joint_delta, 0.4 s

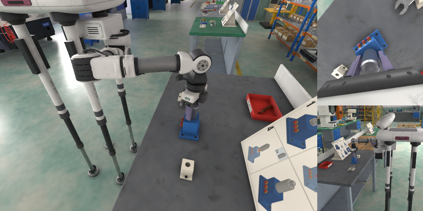R joints 86 102 -86 105 -77 90 45, 650 -261 94, 0 0 -100, 43 90 0, 49. Torso joints 600. Base. Camera 636 -769 520, -19 77 -61, 97 22 -3

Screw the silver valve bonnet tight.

R500500500500500499498460 B500500500
